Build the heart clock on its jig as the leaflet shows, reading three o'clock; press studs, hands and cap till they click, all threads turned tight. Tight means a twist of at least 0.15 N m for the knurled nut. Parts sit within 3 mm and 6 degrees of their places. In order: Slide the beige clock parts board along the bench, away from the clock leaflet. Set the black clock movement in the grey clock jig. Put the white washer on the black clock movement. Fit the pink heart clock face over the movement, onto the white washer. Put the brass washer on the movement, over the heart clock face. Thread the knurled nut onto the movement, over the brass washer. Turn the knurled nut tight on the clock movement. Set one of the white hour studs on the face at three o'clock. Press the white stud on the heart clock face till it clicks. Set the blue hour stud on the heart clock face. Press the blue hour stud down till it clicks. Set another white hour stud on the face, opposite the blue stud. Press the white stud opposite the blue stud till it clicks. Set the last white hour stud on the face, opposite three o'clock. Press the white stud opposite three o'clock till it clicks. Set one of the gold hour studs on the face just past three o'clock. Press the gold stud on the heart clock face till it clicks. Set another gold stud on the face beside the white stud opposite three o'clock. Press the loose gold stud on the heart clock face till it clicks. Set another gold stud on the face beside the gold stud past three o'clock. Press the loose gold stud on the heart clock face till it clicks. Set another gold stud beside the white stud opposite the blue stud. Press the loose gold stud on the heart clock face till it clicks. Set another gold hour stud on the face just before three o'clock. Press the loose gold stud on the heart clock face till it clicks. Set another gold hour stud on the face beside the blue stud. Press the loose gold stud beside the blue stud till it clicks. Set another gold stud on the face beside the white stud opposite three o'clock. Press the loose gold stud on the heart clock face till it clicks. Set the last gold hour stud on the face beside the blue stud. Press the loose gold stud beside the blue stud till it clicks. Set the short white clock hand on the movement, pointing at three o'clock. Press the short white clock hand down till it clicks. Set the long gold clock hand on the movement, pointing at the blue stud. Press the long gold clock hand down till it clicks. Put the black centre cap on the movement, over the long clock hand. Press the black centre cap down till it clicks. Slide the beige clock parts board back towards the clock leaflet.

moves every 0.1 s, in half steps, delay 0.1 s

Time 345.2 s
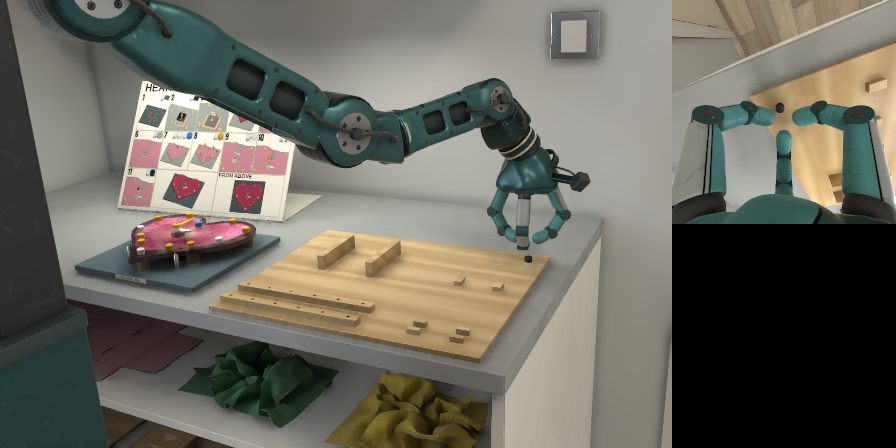C518 R568601521499600500402499482023t500480637i517510637m483510636e496541481

R504500502
R503500501
hold
hold
hold
R500506500500506500500
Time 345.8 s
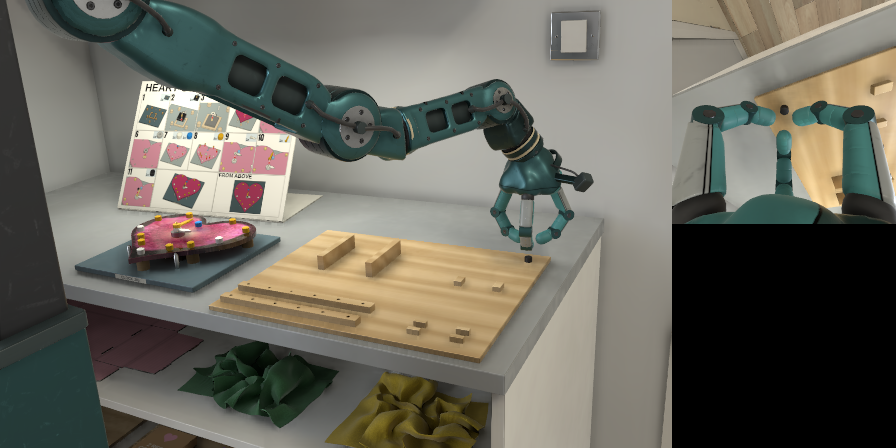C518 R569601521500600500402500482023t500480637i517510637m483510636e497540482

R500514500500512500500
R501522502500514500500
R500528500500512500500
R500524500
R498518501
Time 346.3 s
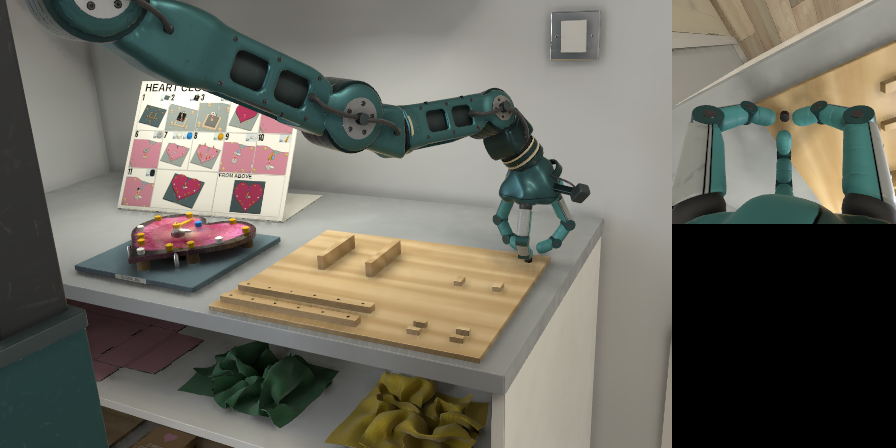C518 R569606521500600500400500491023t500480637i517510637m483510636e498537483

R498510501
R500506500
hold
hold
hold
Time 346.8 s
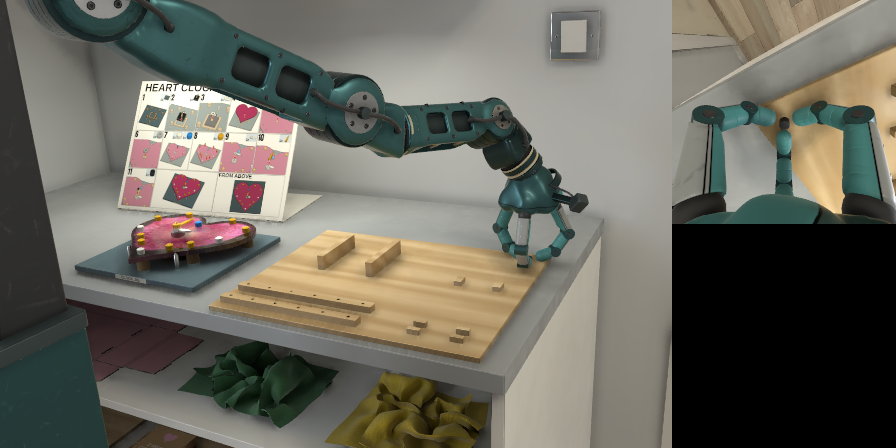C518 R569609521500600500400500491023t500480636i517510637m483510636e498536484

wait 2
Rt500506500i496497500m504498500
hold
R498500501i496497500m504498500
Rt500504500i496497500m504498500
Rt500504500i496497500m504498500
Rt500504500i496497500m504498500
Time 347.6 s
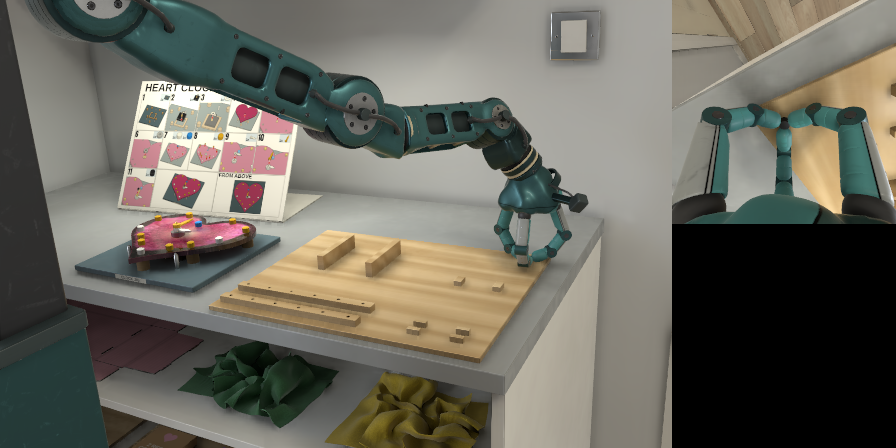C518 R569609521500600500400500491012t500487636i512507637m488507636e498536484

Rt500500499i498499499m502499499
Ri498499498
Rm501499498
Ri499499498
hold
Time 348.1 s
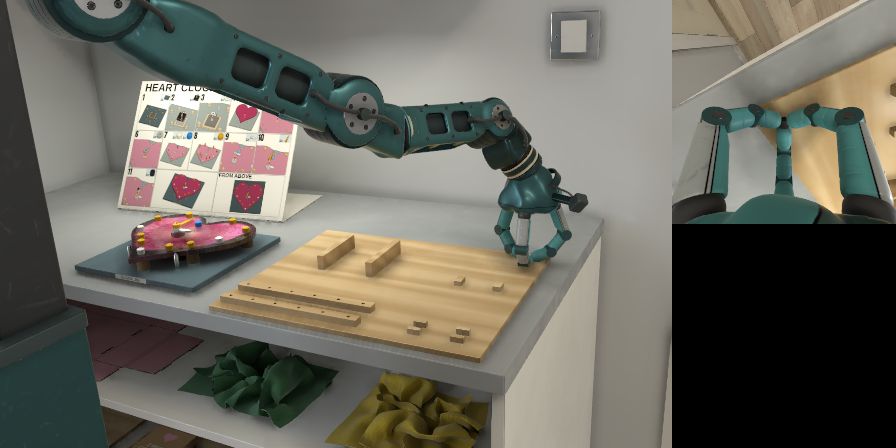C518 R569609521500600500400500491009t500487636i511506637m489507637e498536484

hold
R500488500
R496476500
R480464505
R459454509500498500500
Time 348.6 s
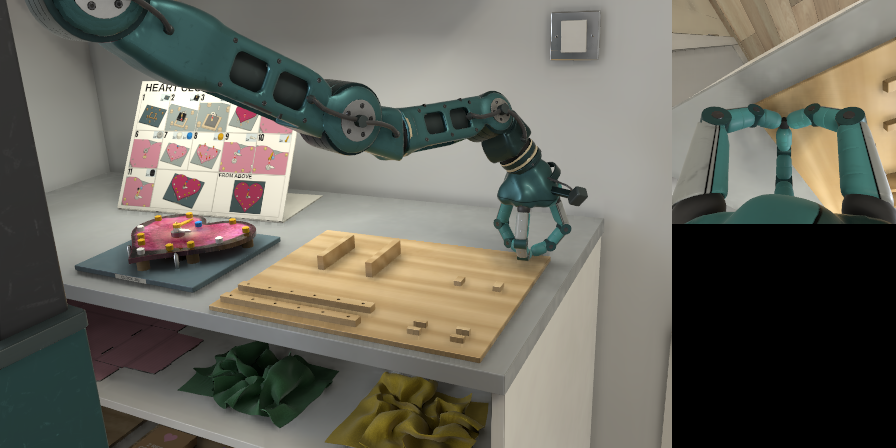C518 R568605521500600500400500491010t500487636i511507636m489507636e497538483

R432452516500496500500
R403454523498492501500i499499500
R385460527498490501500
R379466528498490501500
R376470528498490501500i499499499
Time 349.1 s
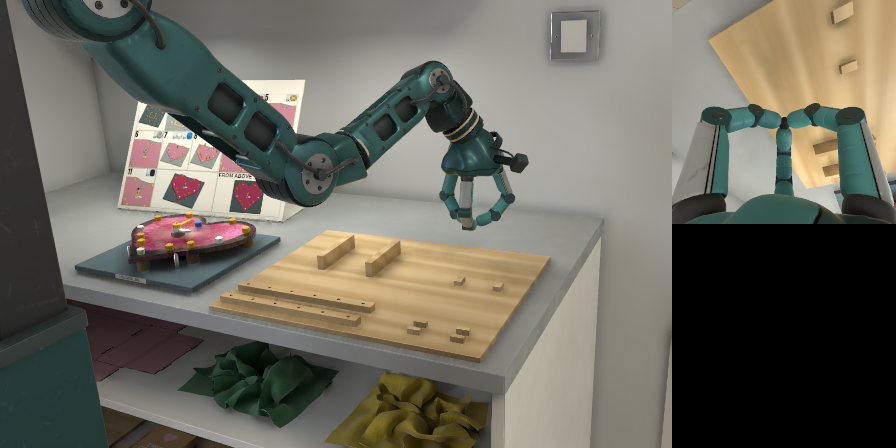C518 R545593527501600500401501485010t500487636i511507637m489507636e482554482

R374474529498488501500i499499499
R375480531499488503500i499499499m501499499
R375482531499488503500i499499499m501499499
R375484531498486501500i499499499m501499499
R374486532498484501500i499499499m501499499
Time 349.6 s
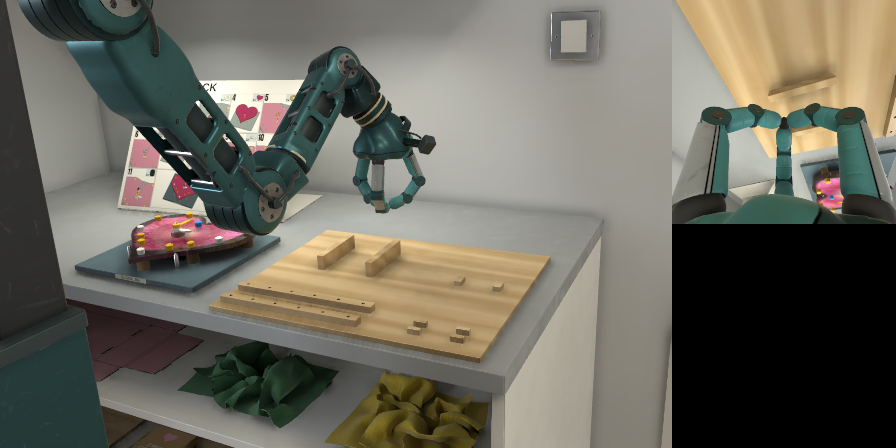C518 R514587534501600500403501475010t500487636i511507636m489507636e465564483

R375488531499484503500i499499499m501499499
R375490531501484502500i499499499m501499499
R374494532501484502500i499499499m501499499
R374496532498484501500i499499499m501499499
R375498531498482501500i499499499
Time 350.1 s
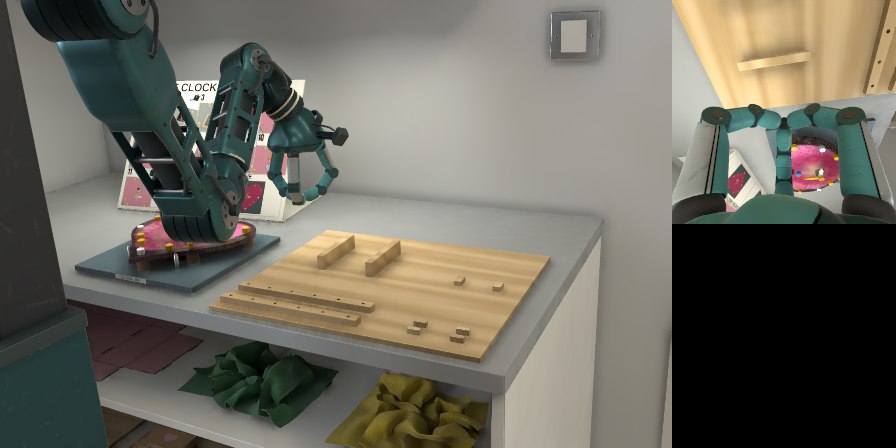C518 R479584542501600500408501461010t500487636i511507636m489507636e448567485

R374502529501482502500i499499499
R376506528501484502500i499499499
R374508529499484503500
R377514530499482503500
R381520529500484500500
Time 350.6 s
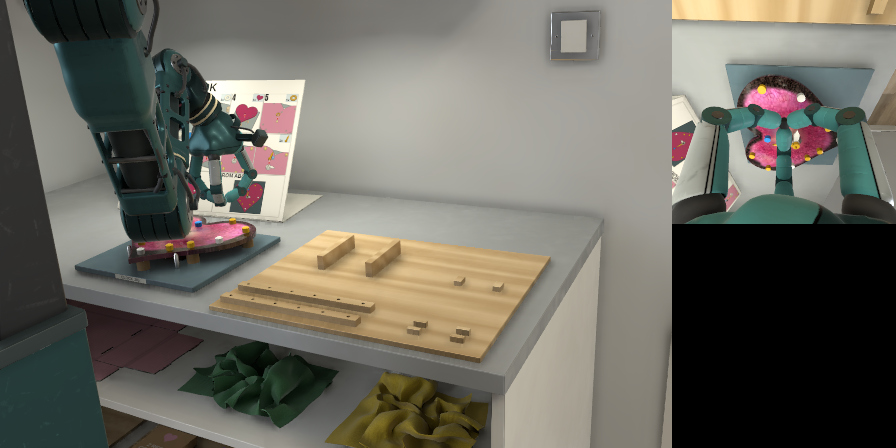C518 R441585551500600500417500445010t500487636i511507636m489507636e433567488

R402526524500488500500
R434526515501492502500
R466524509501494502500
R488520503
R500514500
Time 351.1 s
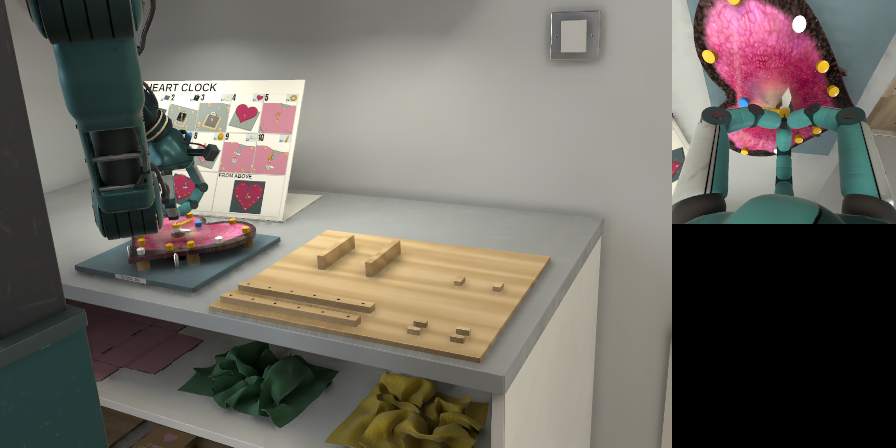C518 R421592556501600500422500438010t500487636i511507636m489507636e423565489

R502508499
hold
hold
Rt500501499
hold
